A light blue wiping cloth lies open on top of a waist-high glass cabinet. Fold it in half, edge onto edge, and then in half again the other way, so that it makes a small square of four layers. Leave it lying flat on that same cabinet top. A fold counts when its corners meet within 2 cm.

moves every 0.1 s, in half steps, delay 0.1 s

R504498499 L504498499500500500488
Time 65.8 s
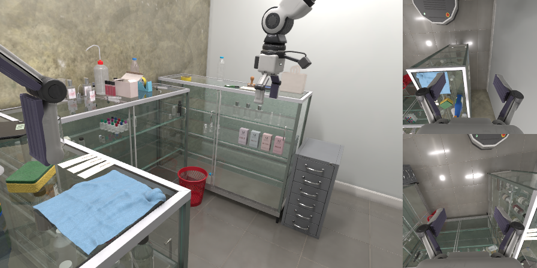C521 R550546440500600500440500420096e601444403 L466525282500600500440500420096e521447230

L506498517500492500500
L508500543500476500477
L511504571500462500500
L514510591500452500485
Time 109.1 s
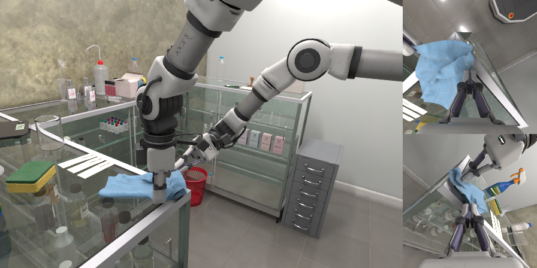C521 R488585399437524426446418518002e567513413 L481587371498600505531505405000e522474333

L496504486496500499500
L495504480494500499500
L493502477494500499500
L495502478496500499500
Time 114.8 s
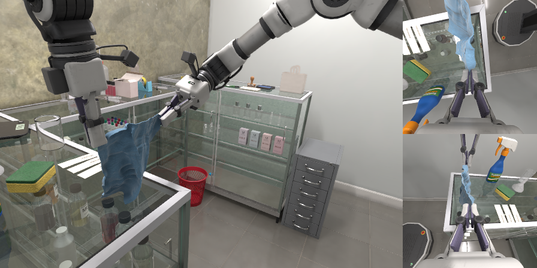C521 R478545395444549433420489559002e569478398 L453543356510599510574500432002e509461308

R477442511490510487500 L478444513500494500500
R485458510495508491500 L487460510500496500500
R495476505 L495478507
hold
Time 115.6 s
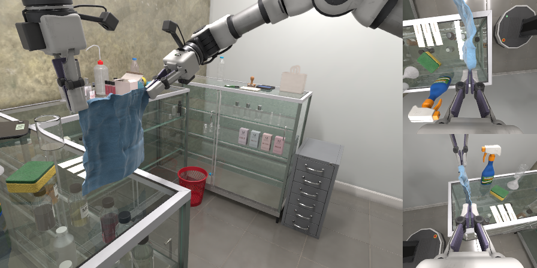C521 R473534397444550434423500564002e569478398 L448533359509599511576500436002e508464309

R506500501
L504498499
hold
hold
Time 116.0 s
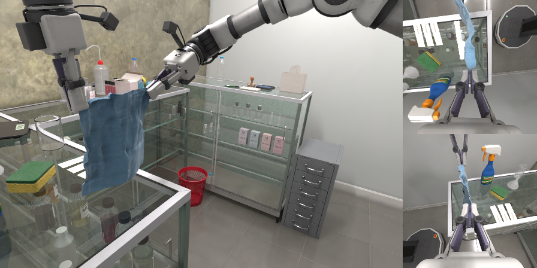C521 R473534397444550434423500564002e569478399 L448532359509599511576500436002e508464309

hold
hold
hold
hold
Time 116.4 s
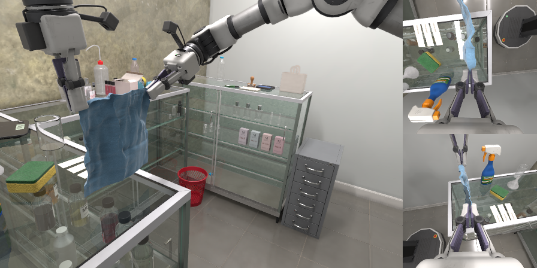C521 R473534397444550434423500564002e569478399 L448532359509599511576500436002e508464309

hold
hold
hold
hold
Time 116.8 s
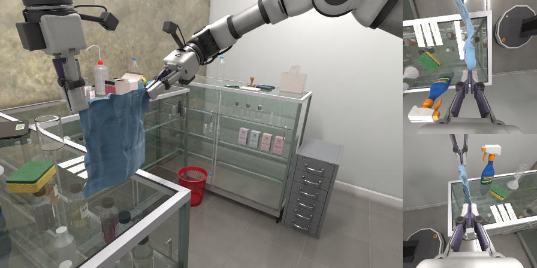C521 R473534397444550434423500564002e569478399 L448532359509599511576500436002e508464309

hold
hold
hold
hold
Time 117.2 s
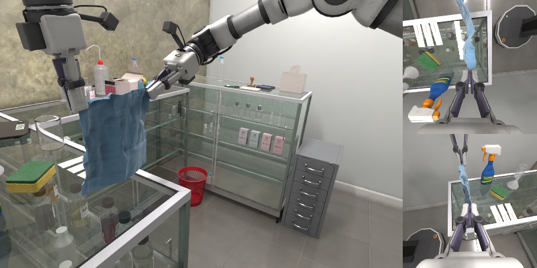C521 R473534397444550434423500564002e569478399 L448532359509599511576500436002e508464309

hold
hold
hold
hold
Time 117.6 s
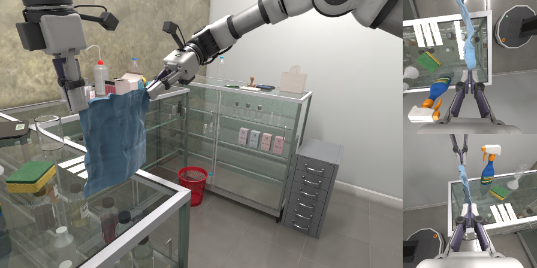C521 R473534397444550434423500564002e569478399 L448532359509599511576500436002e508464309

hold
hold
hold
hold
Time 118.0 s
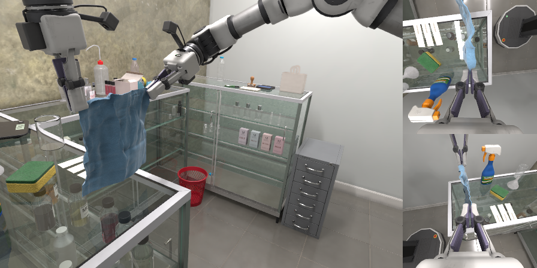C521 R473534397444550434423500564002e569478399 L448532359509599511576500436002e508464309

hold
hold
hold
R502510498500496502500 L496508488500494500500
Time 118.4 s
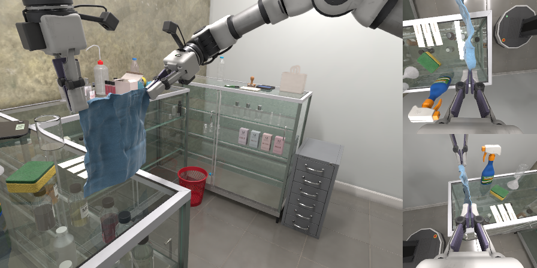C521 R473534397444550434423500564002e569478399 L448532359509599511576500436002e508464309

R501526496503490506500 L491520479500490502500
R509540489508486511500 L501534474503488504500
R520548483510488515500 L514540472505486507500
R533550477510490513500 L531542472505488509500
